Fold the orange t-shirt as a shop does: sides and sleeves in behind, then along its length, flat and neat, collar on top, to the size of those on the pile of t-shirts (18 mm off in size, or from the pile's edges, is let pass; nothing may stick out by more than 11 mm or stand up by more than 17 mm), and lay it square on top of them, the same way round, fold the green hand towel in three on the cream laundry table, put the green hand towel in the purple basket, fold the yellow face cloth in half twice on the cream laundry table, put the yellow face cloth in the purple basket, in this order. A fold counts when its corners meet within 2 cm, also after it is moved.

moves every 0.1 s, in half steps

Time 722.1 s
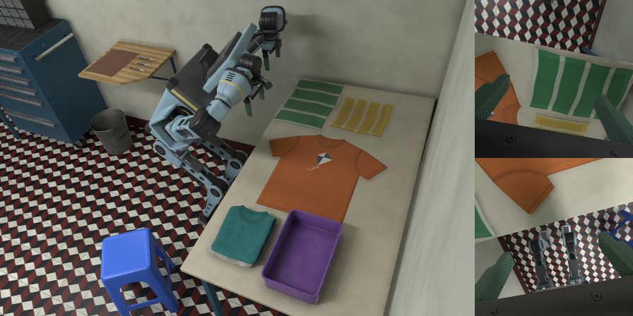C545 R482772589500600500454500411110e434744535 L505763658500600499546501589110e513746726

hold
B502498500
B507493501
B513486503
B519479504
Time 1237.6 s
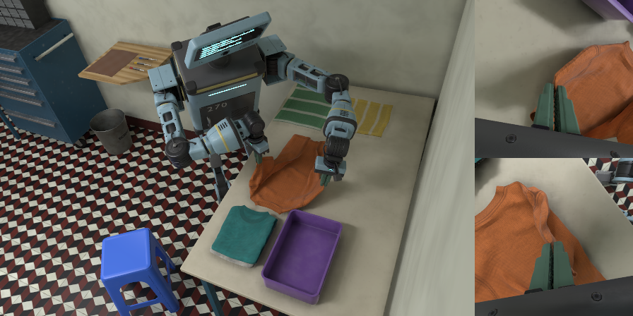C545 R481806539500600500444500583003e407763519 L544812505480598504403480516004e565752579

R508486476500492500500 L502492488
R507490483500494500500 L503494491
R502494489 L501498496
hold
R500500500
hold
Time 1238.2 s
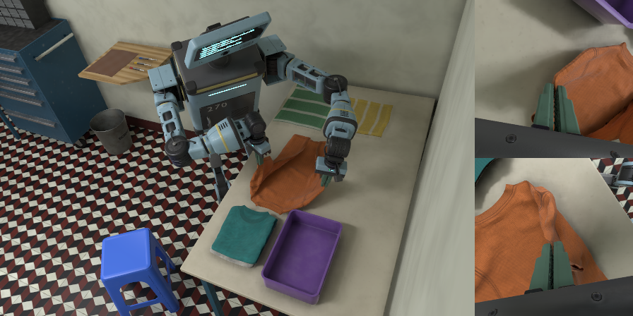C545 R482804536500600500441500581003e407761518 L544811503480598504404479516004e564751577

hold
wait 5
R506504497500498500500
R511508492
R516512487
R520516485500498500500
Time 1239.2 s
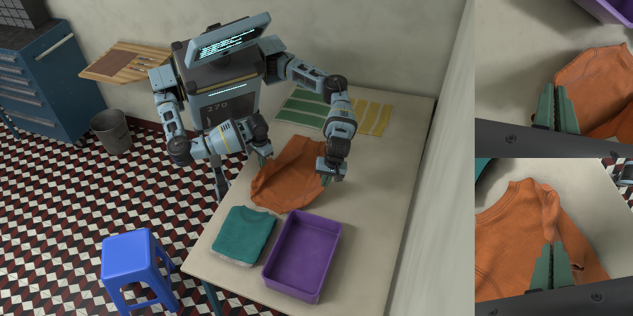C545 R485806534500600500441500580003e409761519 L544811503480598504404479516004e564751577

R523520482
R525520480500498498500
R527522479
R527522481500498500500
R525524482500498500500
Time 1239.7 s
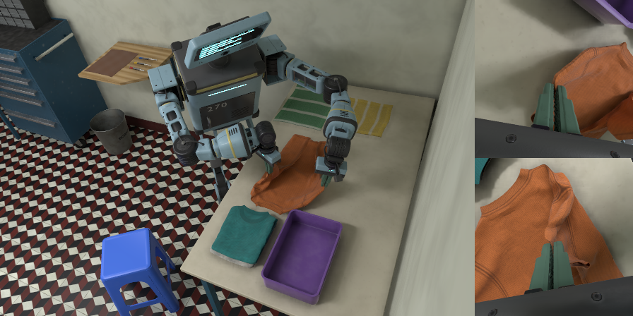C545 R492812528500600500439500579003e414763521 L544811503480598504404479516004e564751577

R525524482500498500500
R525526480500498500500
R525524482500498500500
R524526484502498502500
R524526484502498502500
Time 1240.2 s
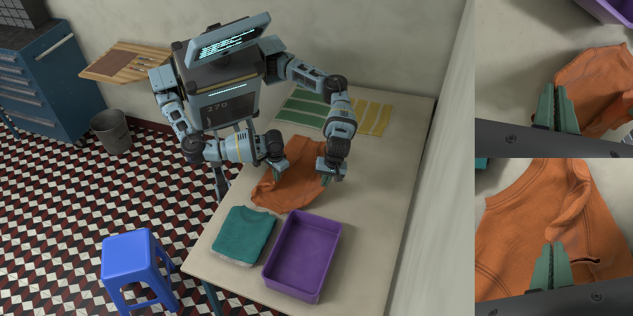C545 R499819524499600502438498578003e421765524 L544811503480598504404480516004e564751577

R524526484502498502500
R524528484
R524530486502498502500
R522528486
R522528486502500502500
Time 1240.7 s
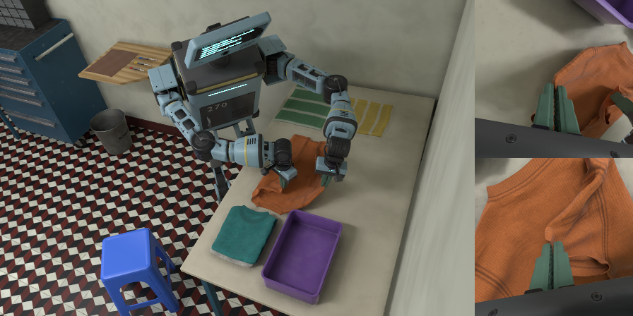C545 R505827520497600504437495578003e429767529 L544811503480598504404479516004e564751577

R522530486502500502500
R518528487502500502500
R514524490502500502500
R511520494502500502500
R510514496502500502500
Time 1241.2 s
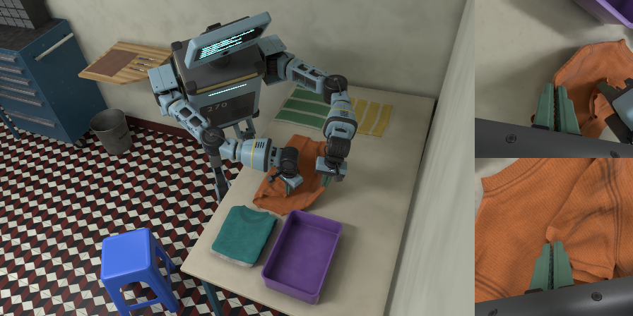C545 R509834517495600506437492577003e438768536 L544811503480598504404479516004e564751577

hold
hold
hold
hold
R500500500
hold
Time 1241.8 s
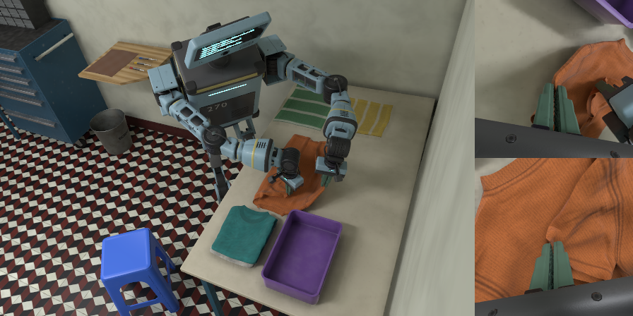C545 R510834517495600506437492577003e440768538 L544811503480598504404479516004e564751577

R501506496495498497500
R501512492489496492510
R503514491486496488500
R505510493486498488516
R507504493488500490500
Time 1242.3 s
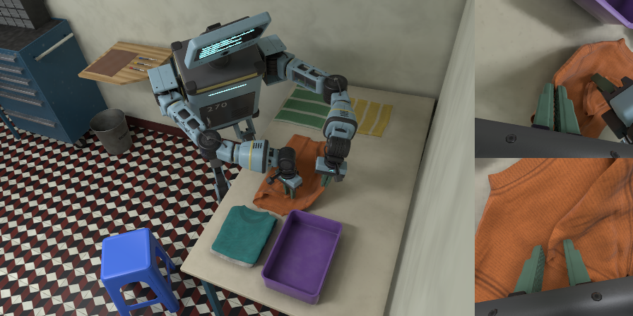C545 R510837515503600496435505576026e434770534 L544811503480598504404479516004e564751577

R509502492488500490506
R512500488490500489500
R513498482490500491500
R513492482489500492500
R514486486489500492500
